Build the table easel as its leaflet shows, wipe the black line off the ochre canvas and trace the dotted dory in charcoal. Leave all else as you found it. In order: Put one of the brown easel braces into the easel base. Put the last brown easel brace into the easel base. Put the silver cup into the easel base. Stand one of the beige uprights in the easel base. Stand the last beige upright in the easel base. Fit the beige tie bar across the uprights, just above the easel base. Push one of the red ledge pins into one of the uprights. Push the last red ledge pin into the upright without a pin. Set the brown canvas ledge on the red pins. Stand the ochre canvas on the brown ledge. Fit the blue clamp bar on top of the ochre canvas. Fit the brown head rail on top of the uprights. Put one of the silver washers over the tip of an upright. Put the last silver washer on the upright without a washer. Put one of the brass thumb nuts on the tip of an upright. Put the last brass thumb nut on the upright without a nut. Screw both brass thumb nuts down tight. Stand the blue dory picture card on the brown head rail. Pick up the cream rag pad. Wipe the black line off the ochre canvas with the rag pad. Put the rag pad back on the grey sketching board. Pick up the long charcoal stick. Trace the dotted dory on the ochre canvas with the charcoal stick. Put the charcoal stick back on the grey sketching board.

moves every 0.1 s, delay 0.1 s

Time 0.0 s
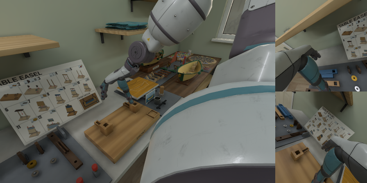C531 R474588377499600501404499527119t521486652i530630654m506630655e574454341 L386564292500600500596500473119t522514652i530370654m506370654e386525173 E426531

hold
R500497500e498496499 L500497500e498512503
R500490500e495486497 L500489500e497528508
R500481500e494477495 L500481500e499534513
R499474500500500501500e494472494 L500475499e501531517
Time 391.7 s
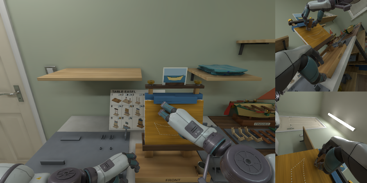C520 R529565360485524596431428507017t521540652i533578654m509578654e661556263 L492625342537585538441553439038t522471654i534413655m509413655e348569273 E500520

R479497501e488496523
R482498501e489497520
R496499500
R511502500
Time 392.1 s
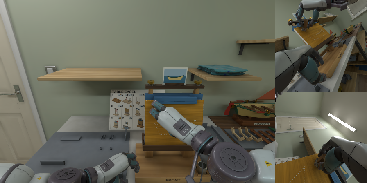C520 R522564361485524596430429507017t521540652i533578654m509578654e658555269 L492625342537585538441553439038t522471654i534413655m509413655e348569273 E500520

R521503499
R523504499
R522504500
R521504501
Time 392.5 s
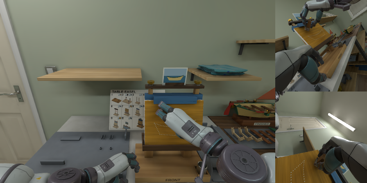C520 R531565360485524596430428507017t521540652i533578654m509578654e662556260 L492624342537585538441553440038t522471654i534413655m509413655e348569273 E500520

R521503500e509498478
R521501500e508496479
R522499501e508495479
R522498501t502530489m499483492
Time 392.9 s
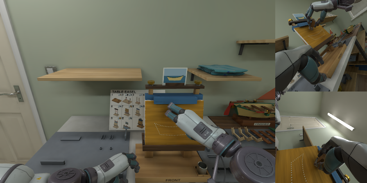C520 R540566360485524596430428507017t521540652i533578654m509578654e666555251 L492625342537585538441553439038t522471654i534413655m509413655e348569273 E500520

R521496502
R521495502
R521496502
R521497501
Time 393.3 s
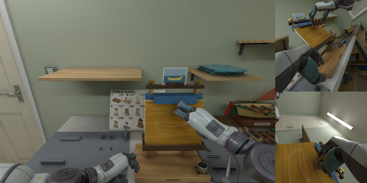C520 R548564361485524596430429507018t521540653i533578654m510578654e669554242 L492625342537585538441553439038t522471654i534413655m509413655e348569273 E500520

R520498501
R518500501
R512500501
hold
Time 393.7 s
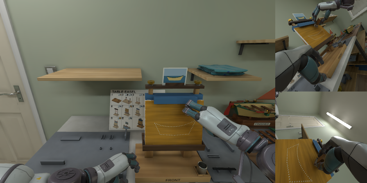C520 R555564361485524596430429507018t521539653i533577654m510578654e671553236 L492625342537585538441553439038t522471654i534413655m509413655e348569273 E500520

hold
hold
hold
hold
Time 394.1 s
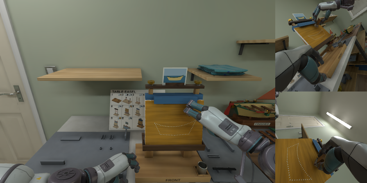C520 R555564361485524596430429507018t521539653i533577654m510578654e671553236 L492625342537585538441553439038t522471654i534413655m509413655e348569273 E500520

hold
hold
hold
hold
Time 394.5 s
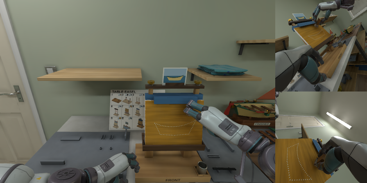C520 R555564361485524596430429507018t521539653i533577654m510578654e671553236 L492625342537585538441553439038t522471654i534413655m509413655e348569273 E500520

hold
hold
hold
hold
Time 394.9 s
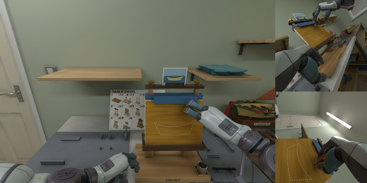C520 R555564361485524596430429507018t521539653i533577654m510578654e671553236 L492625342537585538441553439038t522471654i534413655m509413655e348569273 E500520

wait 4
R500500494
R500500487t504531488m498483492
R501497479
R504496475
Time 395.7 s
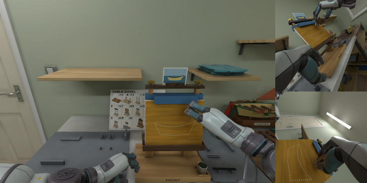C520 R556564356485524596430429507018t521539653i533577654m509578654e672553232 L492625342537585538441553439038t522471654i534413655m509413655e348569273 E500520

R517501479499501501500
R531509488499501502500
R544516499499502502500
R549520505497503503500
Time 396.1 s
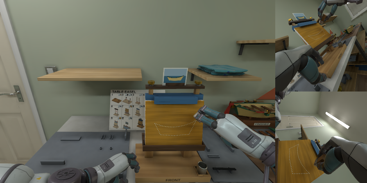C520 R567567351486525596432427509018t521539653i533577654m509578654e673551218 L492625342537585538441553439038t522471654i534413655m509413655e348569273 E500520

R547521508494506504500
R541520508491510504500
R531516507488512504500
R521513506487513505500
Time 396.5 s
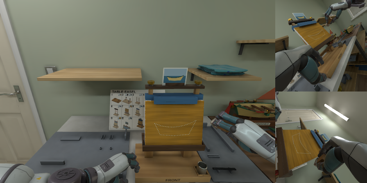C520 R584575354496535593438425525018t521539653i533577654m509578654e674549210 L492625342537585538441553439038t522471654i534413655m509413655e348569273 E500520

R514512506486514505500
R510512506486514504500
R509511506486514504500
R509511506486514504500
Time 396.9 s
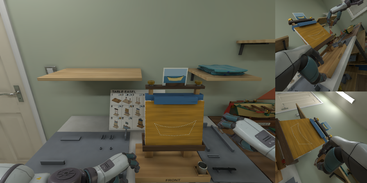C520 R591580356510553584451429550018t521539653i533577654m509578654e674549212 L492625342537585538441553439038t522471654i534413655m509413655e348569273 E500520

R509511505486514504500
R510511506486513504500
R511511507485513504500
R513513508485512504500
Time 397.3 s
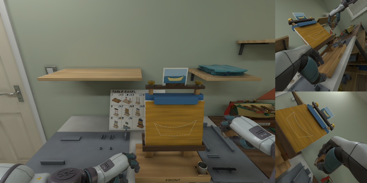C520 R596586358521569569467439572018t521539653i533577654m509577654e673550219 L492625342537585538441553439038t522471654i534413655m509413655e348569273 E500520

R515516510484510503500
R519519512483507503500
R523521514482503504500
R526523515482500504500
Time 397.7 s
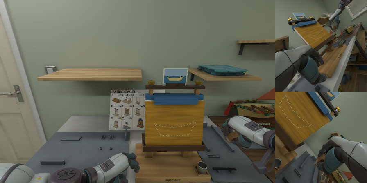C520 R603594362523585548478457587018t521539653i533577654m509577654e673552225 L492625342537585538441553439038t522471654i534413655m509413655e348569273 E500520

R527526516482495504500e499497509 Le500500500
R527526517483491504500
R528525518485488504500
R528526517487486505500
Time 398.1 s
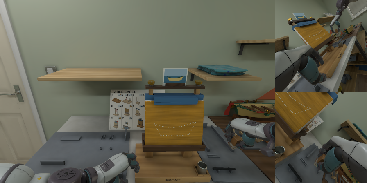C520 R614606368514595528469477592018t521539653i533577654m509577654e672551230 L492625342537585538441553439038t522471654i534413655m509413655e348569273 E500520

R526525515488485505500
R526524515489485504500
R525523516489485504500
R523524516489485504500
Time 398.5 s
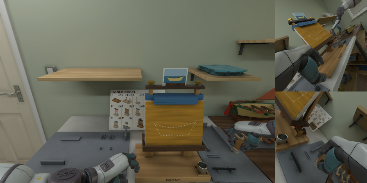C520 R624616374504599514451490587018t521539653i533577654m509577654e670553237 L492625342537585538441553439038t522471654i534413655m509413655e348569273 E500520

R521524514490486503500
R518525512491488503500
R512524507494492502500
R505522503
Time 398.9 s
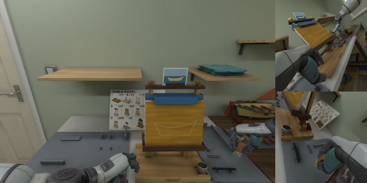C520 R631626378498600501437497578018t521539653i533577654m509578654e667557249 L492625342537585538441553439038t522471654i534413655m509413655e348569273 E500520

R501512500
R500504500500500499500
R500499500
hold
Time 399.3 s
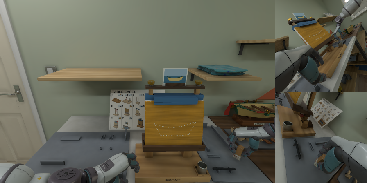C520 R632630378498600501437498577018t521539653i533577654m509578654e666558250 L492625342537585538441553439038t522471654i534413655m509413655e348569273 E500520

hold
hold
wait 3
R501504500500497501500e499499503
R502507500501494502500e499499503
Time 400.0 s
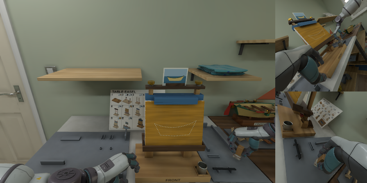C520 R632630378498600501436498577018t521539653i533577654m509578654e666557250 L492625342537585538441553439038t522471654i534413655m509413655e348569273 E500520

R501508500501495501500e499501502
R501508499
R500506500500499500500
R500507499
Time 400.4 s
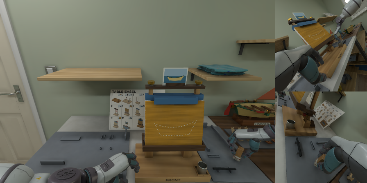C520 R632633378497600502432497573018t521539653i533577654m509577654e666558251 L492625342537585538441553439038t522471654i534413655m509413655e348569273 E500520

hold
hold
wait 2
Rt502523493i499487496m499487495
Rt501508498i500496499m500495498
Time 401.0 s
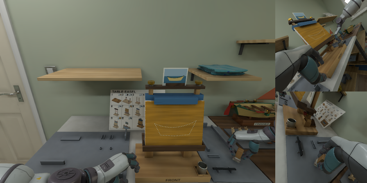C520 R632634378497600502432497573018t521539653i533577654m509578654e666558251 L492625342537585538441553439038t522471654i534413655m509413655e348569273 E500520

Rt500499500i500501500m500501500
hold
Ri499501500m500501500
Rt500500499i500501500m500501500
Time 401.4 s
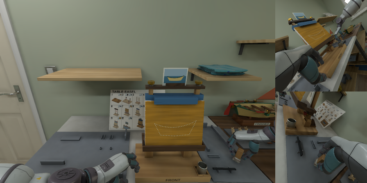C520 R632634378497600502432497573022t521537653i534579654m509579654e666558251 L492625342537585538441553439038t522471654i534413655m509413655e348569273 E500520

Rt500498500i500503500m500503500
Rt500493500i500507500m500507500
Rt500489500i500510500m500510500
Rt501491500i500507500m500507500
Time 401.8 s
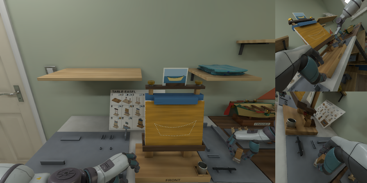C520 R632634378497600502432497573030t521533653i533584655m509584654e666558251 L492625342537585538441553439038t522471654i534413655m509413655e348569273 E500520

Rt501495500
hold
hold
hold
R500490500
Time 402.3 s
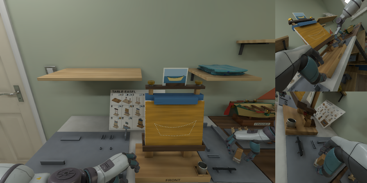C520 R632634378497600502432497573042t521526653i534589655m509589654e666558251 L492625342537585538441553439038t522471654i534413655m509413655e348569273 E500520

R500480499
R496475496501504500500
R490479493500508500500t500502500i500499500m500499500
R486487490500513500500t500506500i500495500m500495500
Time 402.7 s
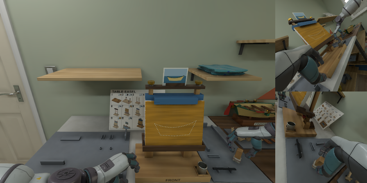C520 R631627377497600502435496576042t521526653i534589655m509589654e667556247 L492625342537585538441553439038t522471654i534413655m509413655e348569273 E500520

R482495488500516500500t500505500
R481498487500517501500t500504500i500495500m500495500
R480496488499517502500t500503500i500496500m500496500
R482494488499517502500t500503500
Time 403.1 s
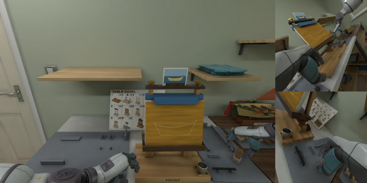C520 R624624372497600503453496588032t522531653i533584655m509584654e669554241 L492625342537585538441553439038t522471654i534413655m509413655e348569273 E500520

R482494488498517502500t500499500i501500500m501500500
R482498488498517501500t500507499i500496499m500496499
R480502488498517500500t499500500i500499500m500499500
R478509488498517499500t500502500
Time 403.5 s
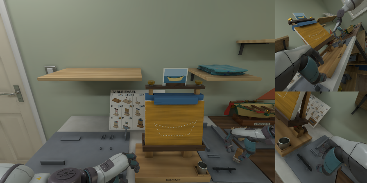C520 R617622367496600501476498597025t522535653i534581654m509581654e670553237 L492625342537585538441553439038t522471654i534413655m509413655e348569273 E500520

R478512489499517498500t501509498i499495499m500495499e499499505
R481513491499515498500t500500501i500501500m500501500
R485510493500512498500
R491507496t499495501
